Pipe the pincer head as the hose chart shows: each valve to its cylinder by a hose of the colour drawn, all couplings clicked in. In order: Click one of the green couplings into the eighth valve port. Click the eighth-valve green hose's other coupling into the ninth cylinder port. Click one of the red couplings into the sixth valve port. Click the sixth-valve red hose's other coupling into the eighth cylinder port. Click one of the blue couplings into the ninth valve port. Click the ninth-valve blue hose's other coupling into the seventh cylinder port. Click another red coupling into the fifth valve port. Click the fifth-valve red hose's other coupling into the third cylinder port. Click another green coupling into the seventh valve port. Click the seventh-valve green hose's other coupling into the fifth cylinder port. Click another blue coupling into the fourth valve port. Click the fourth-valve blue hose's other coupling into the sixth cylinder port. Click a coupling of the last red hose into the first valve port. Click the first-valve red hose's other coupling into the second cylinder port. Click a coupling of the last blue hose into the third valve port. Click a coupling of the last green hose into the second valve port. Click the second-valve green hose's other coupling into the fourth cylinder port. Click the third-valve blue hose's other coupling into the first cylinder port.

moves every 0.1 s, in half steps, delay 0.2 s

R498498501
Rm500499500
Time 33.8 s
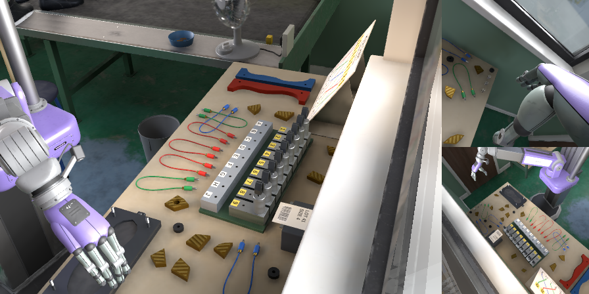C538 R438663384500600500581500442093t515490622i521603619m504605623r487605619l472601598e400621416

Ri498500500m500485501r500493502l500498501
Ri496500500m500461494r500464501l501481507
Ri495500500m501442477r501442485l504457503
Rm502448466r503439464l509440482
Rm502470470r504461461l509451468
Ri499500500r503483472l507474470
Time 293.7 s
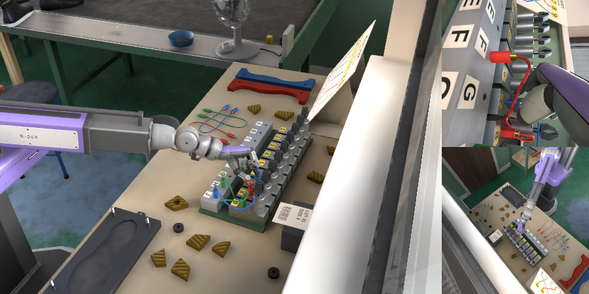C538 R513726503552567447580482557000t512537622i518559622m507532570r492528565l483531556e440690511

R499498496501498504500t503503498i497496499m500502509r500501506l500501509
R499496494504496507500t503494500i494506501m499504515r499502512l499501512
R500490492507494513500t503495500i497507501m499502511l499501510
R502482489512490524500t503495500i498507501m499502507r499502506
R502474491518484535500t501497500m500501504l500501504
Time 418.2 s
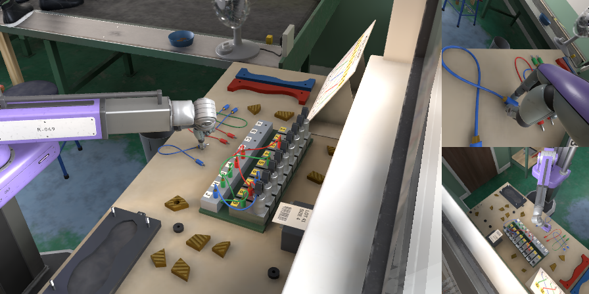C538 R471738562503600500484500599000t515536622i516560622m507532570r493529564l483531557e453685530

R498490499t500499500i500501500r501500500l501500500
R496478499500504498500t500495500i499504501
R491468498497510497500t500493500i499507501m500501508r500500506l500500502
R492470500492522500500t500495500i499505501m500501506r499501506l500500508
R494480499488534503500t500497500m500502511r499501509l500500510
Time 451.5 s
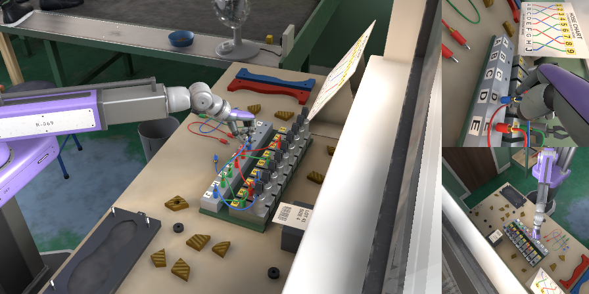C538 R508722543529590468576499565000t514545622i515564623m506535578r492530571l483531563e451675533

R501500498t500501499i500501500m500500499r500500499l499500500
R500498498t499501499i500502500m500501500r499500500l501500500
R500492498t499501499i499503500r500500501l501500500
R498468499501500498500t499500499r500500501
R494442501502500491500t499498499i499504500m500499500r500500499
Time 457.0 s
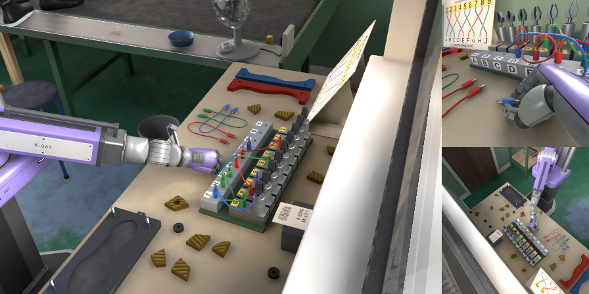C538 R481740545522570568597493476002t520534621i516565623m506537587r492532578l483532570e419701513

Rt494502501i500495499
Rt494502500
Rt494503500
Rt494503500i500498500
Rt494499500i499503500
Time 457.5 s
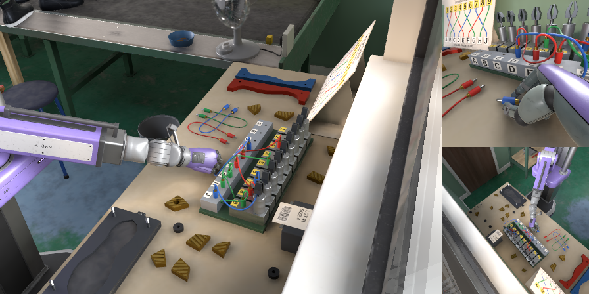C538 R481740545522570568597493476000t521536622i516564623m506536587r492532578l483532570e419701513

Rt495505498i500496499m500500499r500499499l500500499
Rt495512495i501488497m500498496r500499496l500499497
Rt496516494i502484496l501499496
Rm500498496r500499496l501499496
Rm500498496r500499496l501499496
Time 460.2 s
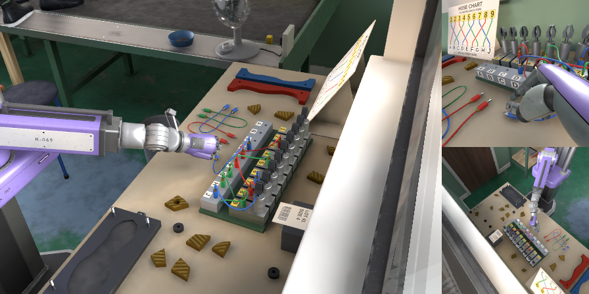C538 R481727545521570568597494475000t516539622i516559622m506536585r491531579l482532570e418690512

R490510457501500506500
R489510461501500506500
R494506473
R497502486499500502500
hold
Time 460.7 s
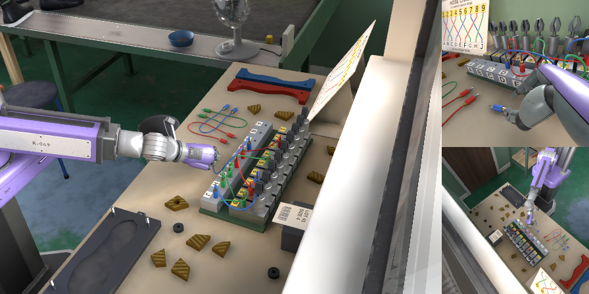C538 R479729535518570569597499475008t515529622i515567623m506536587r491531579l482532570e418691504

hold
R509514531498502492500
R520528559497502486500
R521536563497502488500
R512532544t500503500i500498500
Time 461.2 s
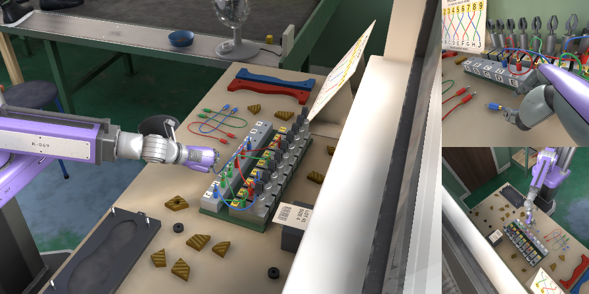C538 R480731538520571568597497475008t515528622i515567623m506536587r491531579l482532570e418694509

R506526525t500505499i500495500m500500499r500500499l500501500
R503522514t500509497i501491498m501499496r500499496l501500498
R501522504t500502500i500499500m501500500r500500499l500501500
R498520500t500498501m500500501
Rt498498501i500502501
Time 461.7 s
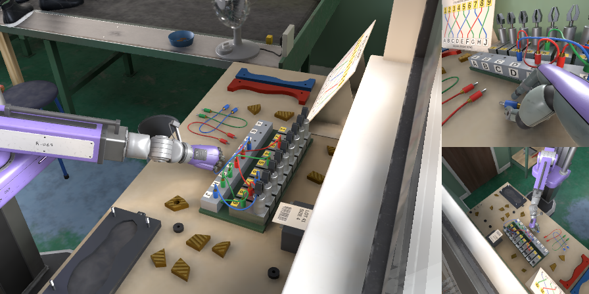C538 R483739547523571567596493474000t517535620i516561622m506536585r491531577l482532569e420701515

R500512502t497503499i501494499m500499497r500499497l501500499
Rt497509497i501487497m500498496r500499496l501499496
Ri501487497m500498496r500499496
Rm500498496r500499496l501499496
Rt497510498i502488497m500498496r500499496l501499496
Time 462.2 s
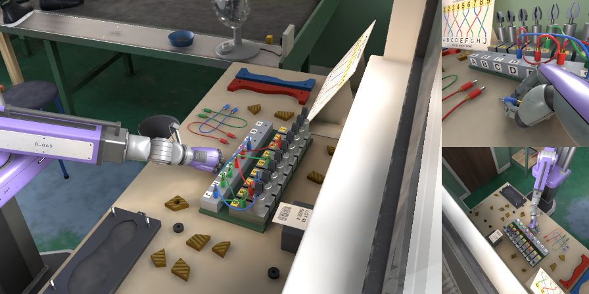C538 R483740546524571567596492474000t520537620i516562622m506534583r491531575l483532566e420701515

Rm501499496r500499496
Rt497510497i502487497m501499496r500499496l501500496
Rm500499496r500499496l500500496
Rm500499496r500499496
Rm500499496r500499496l500500497
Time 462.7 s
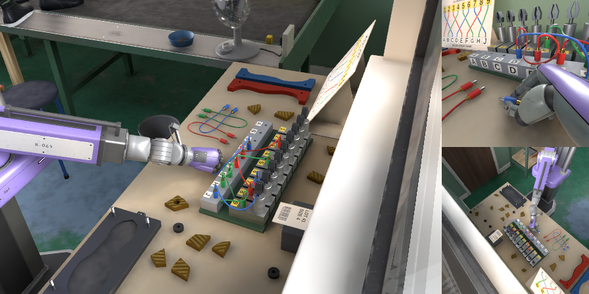C538 R483740546523570567596493474000t521538620i517562622m507532576r492529569l484531559e420702515

R500506502m500500496r500500496
R501502504
R499498502m500500498r500500497
R499488502m500501498r500500497
R498470500
R498448499t498510497i501489497
R495428497t499508498i500493498
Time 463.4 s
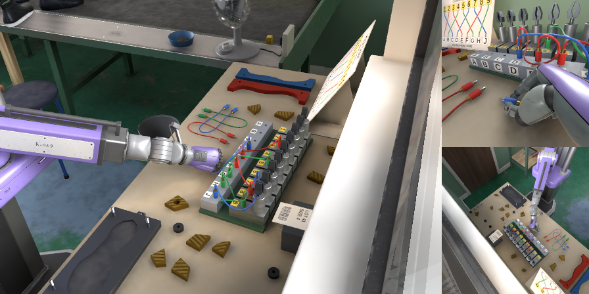C538 R483738547523571567596493474000t518536621i517560622m507532571r492528565l484531556e420699515

R496432499t499507498i500495498m500500502r500501499l500500503
R498460499t500508498i500494499m500500503r500501500l500500504
Rt500510497i501493498
Rt500508498i501495499m500500502
Rm500500502r499500500l500500503
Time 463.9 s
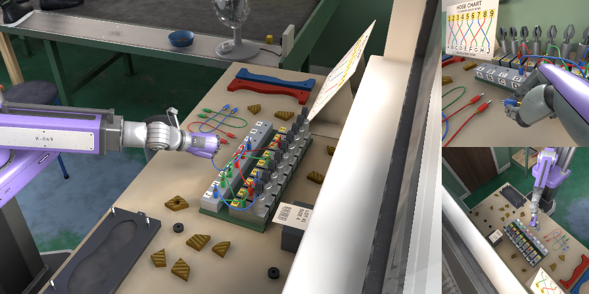C538 R482726547523571567596493474000t515535622i516559622m507533572r492529566l483531558e419690515

Rt501506498i501493498
Rm500500502
R498488499498498499500t501507497r500500499
R494454499485490495500t501508497i501492498m500501500
R491422498471482490500m500500499r500500498l501500501
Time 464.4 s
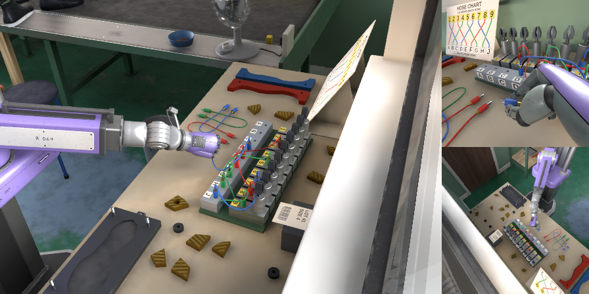C538 R483726547523571567596493474000t515535622i516560622m507533575r491529568l483531560e419689515

R491418496458476487500l501500500
R493430496453474484500t501510497i502490498m500500498r500500497l501500499
R499442494451472483500t500508497i501492498m500500497
R504450491451470483500m500500498r500500497
R509458486449472483500
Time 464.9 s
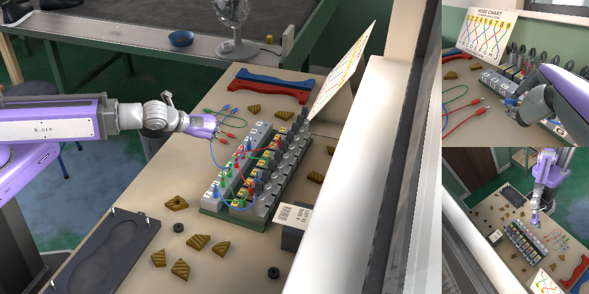C538 R481710545521586546598479496000t515536622i516560622m507533574r492529567l483531559e419672517

R512464483451472483500t501509497i501493498m500500501l501500501
R518468479451472485500t501510497
R525474474451472485500
R532480468449472483500t501512496i501491497m500500499r500500498l501500500
R538484462449472483500t502513495i502489497m500500498r500500497
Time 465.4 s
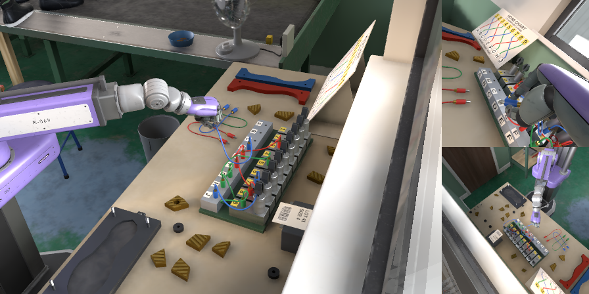C538 R485701540526596511590471531000t515535622i516559622m507533573r492529566l483531558e423662518

R543488457451472483500t502514495i502487496l500500499
R550494451451472483500t502515495i503485496m500500498
R558498448451474483500t502516494i503483495
R565504444449474483500
R571516442449474483500t502517493i501485495l501500500
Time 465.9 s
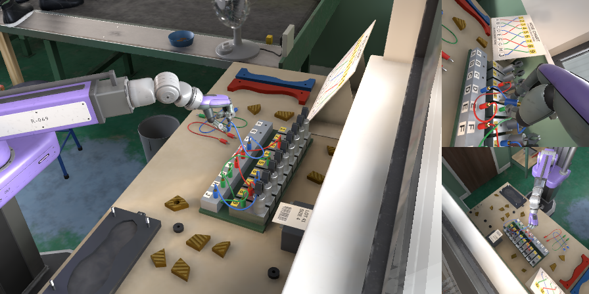C538 R497698529542588479575480563000t515536622i517559622m507533571r492529564l483531557e433660516

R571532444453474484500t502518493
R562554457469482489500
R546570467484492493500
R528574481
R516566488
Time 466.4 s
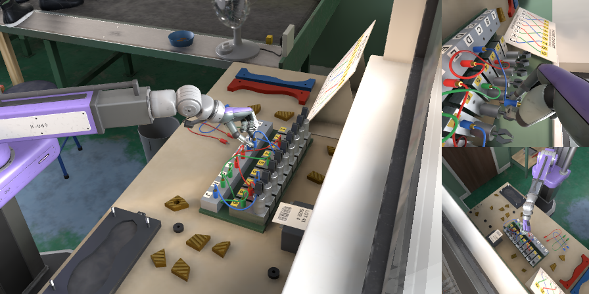C538 R514706516557571459559498581000t515535622i516558621m507533570r492529564l483531557e447670510

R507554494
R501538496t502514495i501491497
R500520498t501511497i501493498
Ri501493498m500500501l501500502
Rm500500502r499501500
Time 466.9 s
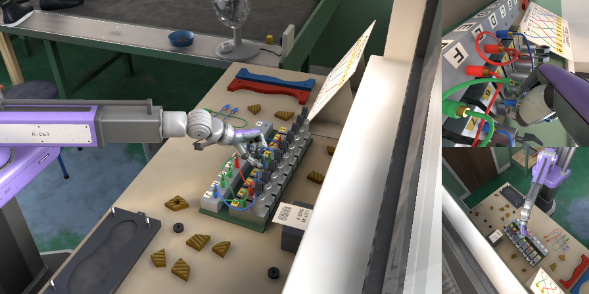C538 R518720513558570459559499581000t515535622i516559622m507533570r492529564l483531557e449681509

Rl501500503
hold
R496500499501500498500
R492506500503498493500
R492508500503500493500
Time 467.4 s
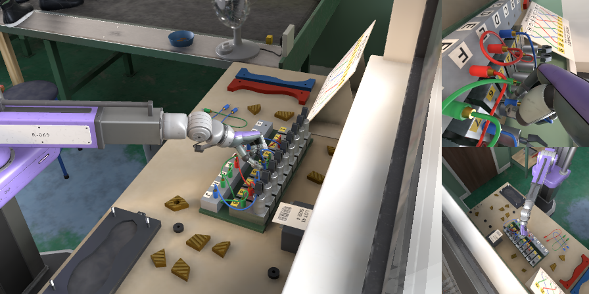C538 R518721514558570459559499581000t515536623i516560622m507533572r492530565l483531558e449681509

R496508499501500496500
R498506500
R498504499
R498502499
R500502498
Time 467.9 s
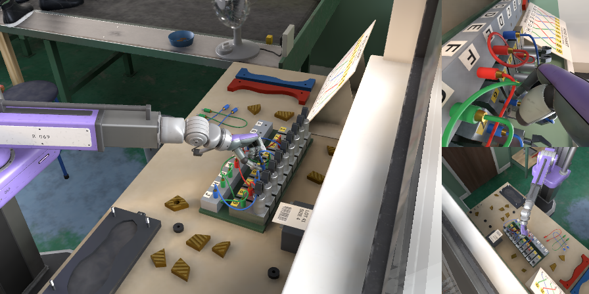C538 R517723514561568460559496581000t515536623i516560622m507533572r492530565l483531558e447684509

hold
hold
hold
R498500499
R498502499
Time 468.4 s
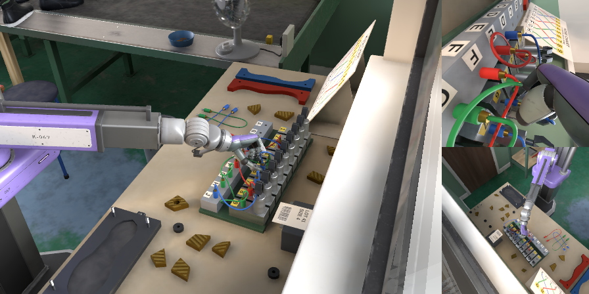C538 R517723514561568460559496581000t515536623i516560622m507533572r492530566l483531558e447684509

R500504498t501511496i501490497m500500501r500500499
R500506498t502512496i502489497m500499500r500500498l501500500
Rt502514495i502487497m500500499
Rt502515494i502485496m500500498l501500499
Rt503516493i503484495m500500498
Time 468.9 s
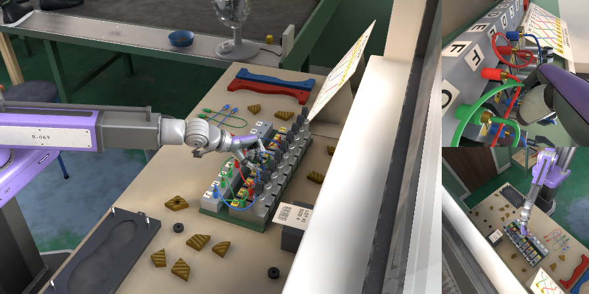C538 R517724514561568460559496581000t514537622i516560622m507533572r492530565l483530558e447685509

Rt503518493i503483495
Rm500500499r500499498
Rt503518493i502482494
R501502496t504521491i503480493
R501504494i504479493
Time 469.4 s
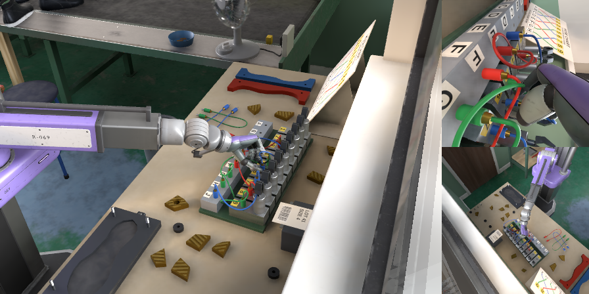C538 R517724514561568460559495581000t513537622i516559622m507533570r492529564l483530557e447685509

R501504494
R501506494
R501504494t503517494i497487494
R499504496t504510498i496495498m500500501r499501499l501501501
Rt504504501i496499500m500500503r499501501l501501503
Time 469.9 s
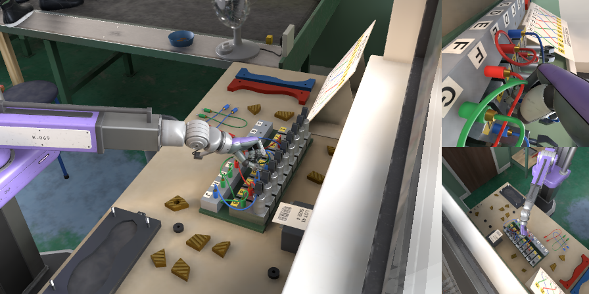C538 R517725513561569460559496581000t512548618i522547618m507533570r492529564l483530557e448686508

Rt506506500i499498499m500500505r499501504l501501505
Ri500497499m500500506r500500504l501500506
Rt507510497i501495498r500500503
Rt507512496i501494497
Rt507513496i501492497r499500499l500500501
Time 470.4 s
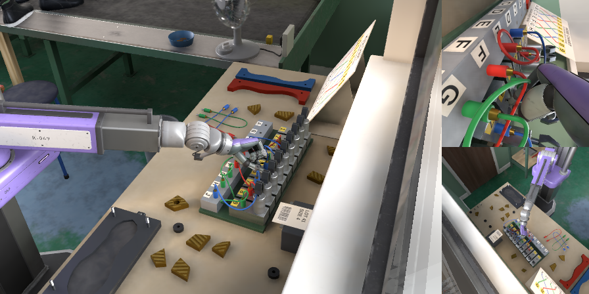C538 R518726513561568460559496581000t509545621i519548619m506534572r492530570l483531562e448686508

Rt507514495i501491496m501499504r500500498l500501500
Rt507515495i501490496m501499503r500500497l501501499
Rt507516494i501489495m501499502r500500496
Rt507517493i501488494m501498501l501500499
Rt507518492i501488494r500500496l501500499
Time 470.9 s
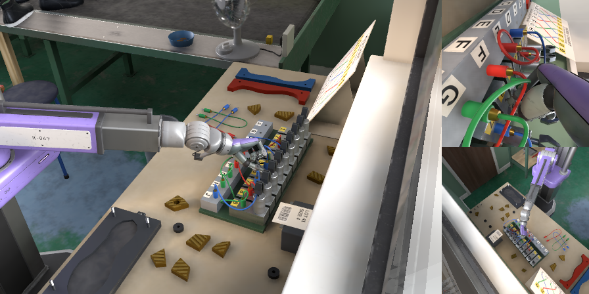C538 R518726513561568460559496581000t510546621i519547618m506534572r492530568l483531561e448686508

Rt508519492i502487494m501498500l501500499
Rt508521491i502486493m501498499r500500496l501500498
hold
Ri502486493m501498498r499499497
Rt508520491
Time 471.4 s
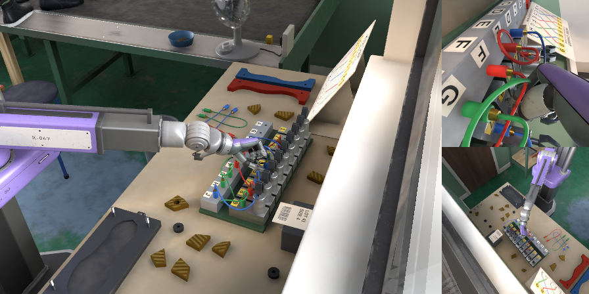C538 R518726513561568460559496581000t509546621i519546618m506534572r492530565l483531558e448686508

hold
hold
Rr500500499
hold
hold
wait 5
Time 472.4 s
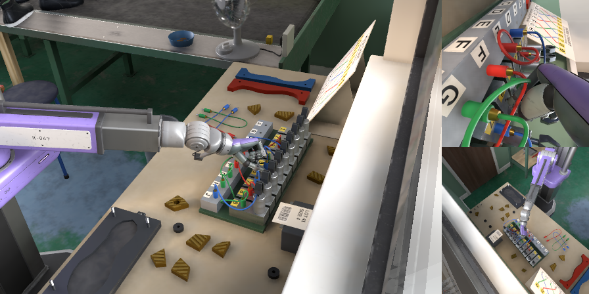C538 R518726513561568460559496581000t509547621i519546618m506534572r492529564l483531557e448686508

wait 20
R496496499m501499499l501500500
R494494501t508513494i501492496m501499501r499500501l500500502
R494492501t507498499i499506502m501499507r499500503l501499505
R496492501t506484501i497518504m500499511r499501510l500501511
Rt506482501i497520504m500502513r500501508l500502512
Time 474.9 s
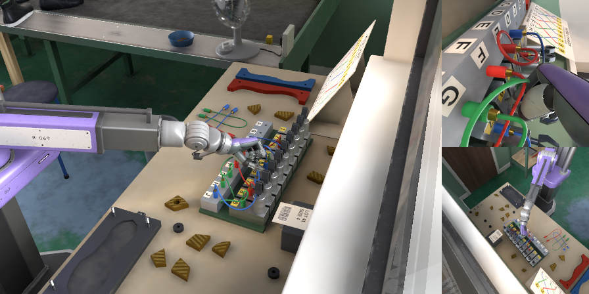C538 R517725513561568460559496581000t509546620i518547618m506534572r492529566l482530558e447686508

hold
Rm500501503r500501503
Ri499503501m500501503r499501503
hold
Ri499500500
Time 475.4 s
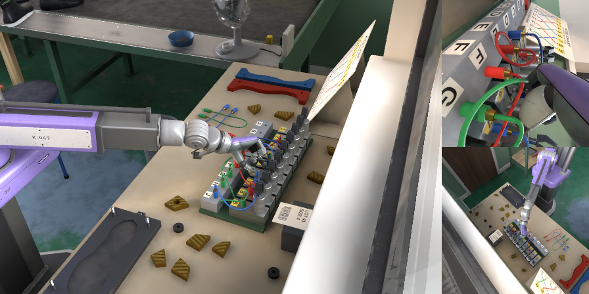C538 R517725513561568460559496581008t515528621i516567623m506535585r492531576l482532570e447685508

Rt500500501
hold
hold
R499492506502502501500
R503486512505504503500
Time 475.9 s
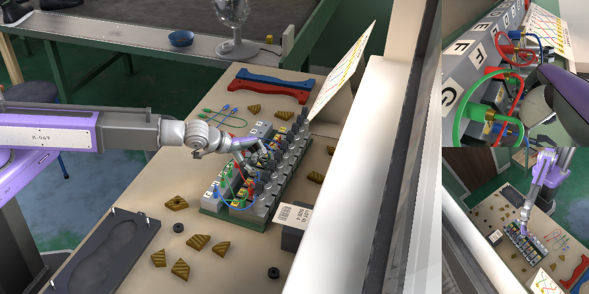C538 R517725513561568460559496581009t515528622i515566623m506536587r491531578l482532570e447685508

R507484513505504505500
R513488511506504507500i500501500
R516492509506504507500
R516494507505504505500
R511496502
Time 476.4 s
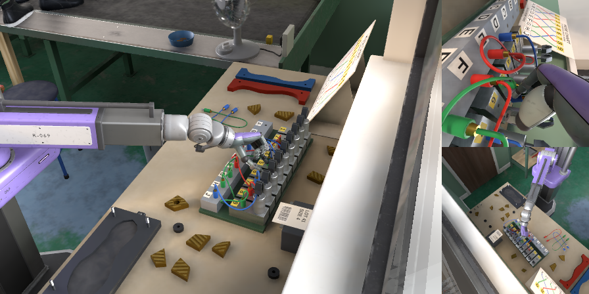C538 R520722516555573461562495578009t515528622i515566622m506536587r491531578l482532570e451682511

hold
hold
R498498500i499503501
Ri499504500
hold
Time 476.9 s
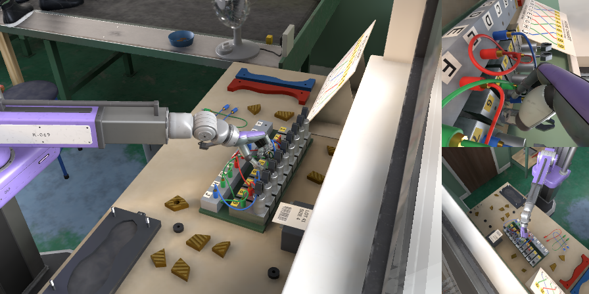C538 R521722516555574461562495578008t515528622i515566622m506536587r491531578l482532570e453682511

hold
hold
R500496500498502499500t500498500i499505500
R502496500497502495500t500499500
R504496499494500491500t500496500i499509501
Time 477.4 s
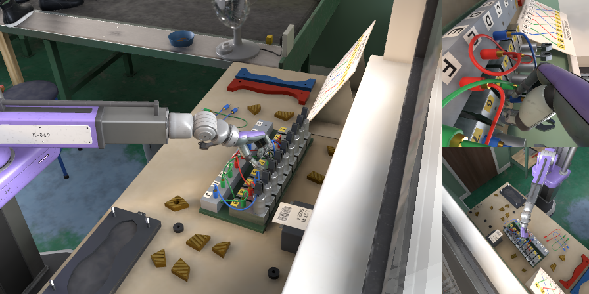C538 R521722516555574460563495578009t515527622i515567623m506536587r491531578l482532570e453682511

R506498499494500491500i499510500
R507498496494500493500i500510500
R507498496
Ri500507500
R501498498500500498500
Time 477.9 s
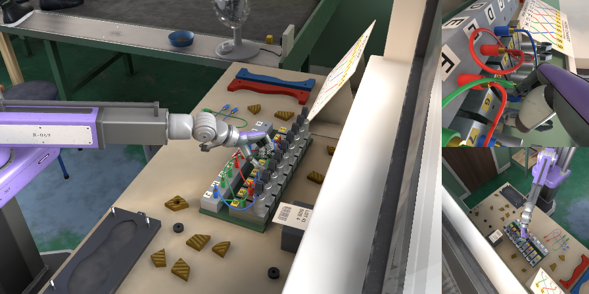C538 R523722516559569457562495578016t515524622i515572623m506536587r491531578l482532570e453684512

hold
hold
R496496493i499503500
R493496487500502502500t500502500i499502500
R492494483503502503500i499500500
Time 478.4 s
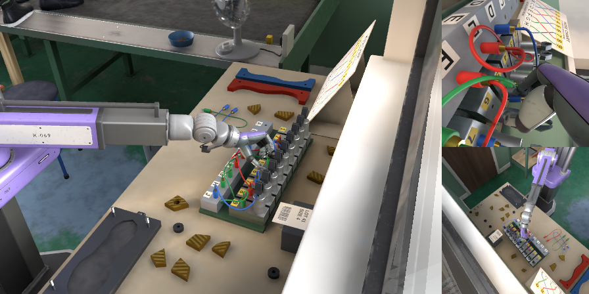C538 R523722515559568457562495578017t515523622i515574623m506536587r491531578l482532570e453684512

R489494480503500503500
R489496478i500497500
R491498479502500501500i500496500
R495498487
Ri500497500
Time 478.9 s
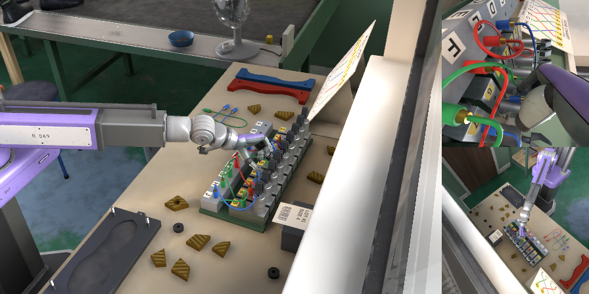C538 R521722511558570458563495578014t515525622i515572623m506536587r491531578l482532570e451683508

R498498499
hold
hold
hold
R501496498499498502500
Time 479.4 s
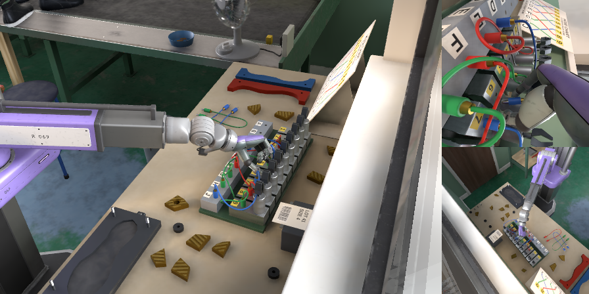C538 R521722511558570459563494578013t515525622i515570623m506536587r491531578l482532570e451683507

R507496496497498503500t500503500i500497500
R511496495495498503500
R512498497495496505500i500496500
R510496500495496505500t500502499
R510496500495496503500t501507498i501493499m500500499r500500499l501500499
Rt500502500i500498500m500501500r500501500l501500501
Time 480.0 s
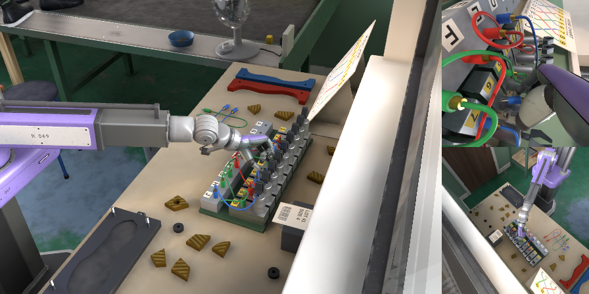C538 R523722510556571457561499579008t515528622i515566623m506536587r491531578l482532570e455681507

R502498500t500502500i500497500m500501500
Rt500505499i501493499m500499498r500500498l501500499
Rt500500501i500501500m500499500r500499500l500501500
Rt500499500m500500501
Rt500498501r500500501
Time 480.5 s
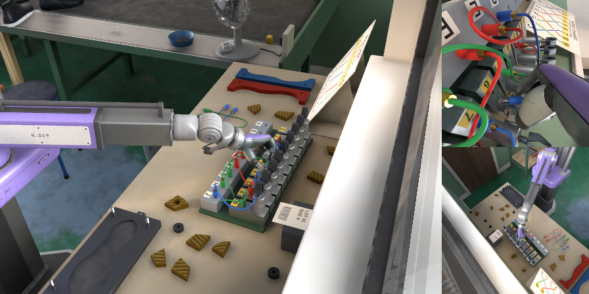C538 R525722510556571457560502580000t515534621i516561622m506536585r491531577l482532569e457681507

Rl501500501
hold
hold
hold
hold
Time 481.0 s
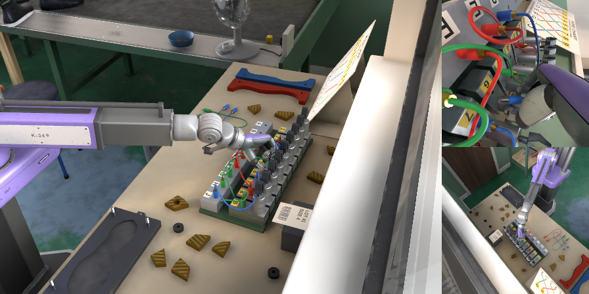C538 R524722510556571457560502580004t515532622i516564623m506537587r491531579l482532570e457681507

R494496501499500502500t500499500i500501500
R491494504497500503500
R489492507495500503500
R491494504495500503500
R492494502i500499500
R492496502499502502500
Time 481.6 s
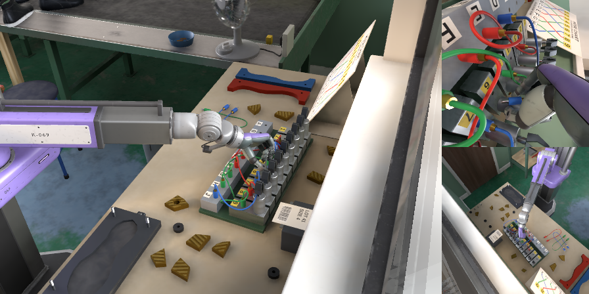C538 R523721511555570455560505580005t515531622i516565623m506537587r491531579l482532571e456679509

hold
hold
hold
hold
hold
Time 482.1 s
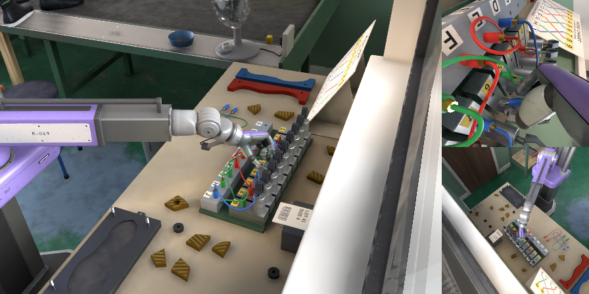C538 R522721512553571454560507580005t515531622i516565623m506537587r491531579l482532571e456679510

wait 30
R498494500494498501500t500499500i500501500
R499490502491500504500
R499488504489500505500
R499488504489500505500
hold
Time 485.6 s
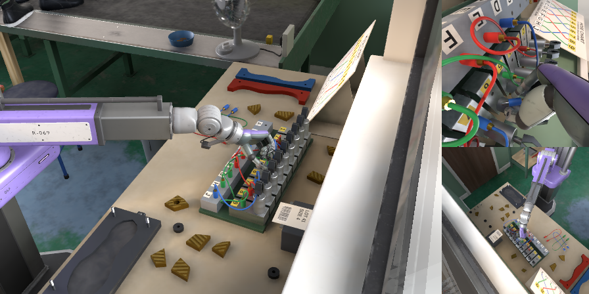C538 R522720512552569450560512579006t515530622i516565623m506537587r491531579l482532571e457677512

hold
hold
hold
hold
Rt500504500i500497500
